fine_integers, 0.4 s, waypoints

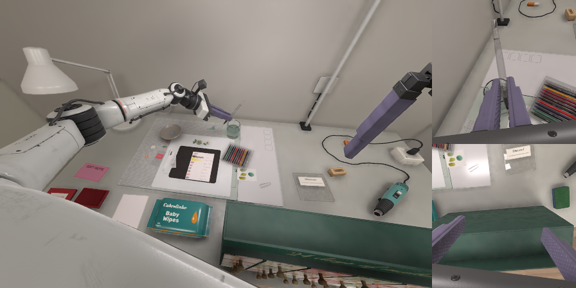R 390 -201 399, 0 0 -100, 0 -100 0, 128. L 691 177 155, 48 -67 -57, -82 -57 -2, 11. Base. Head 21 49. Camera 143 28 612, 62 24 -75, 36 -93 0
39012,-20068,39893,-31416,28,37,12800,69124,17703,15539,21829,-11618,11502,1092,0,0,0,3650,8505

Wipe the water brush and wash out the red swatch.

39009,-20075,39903,-31421,28,28,12800,61699,23272,12354,21453,-13087,10277,882,-21,1,-2,3640,8497
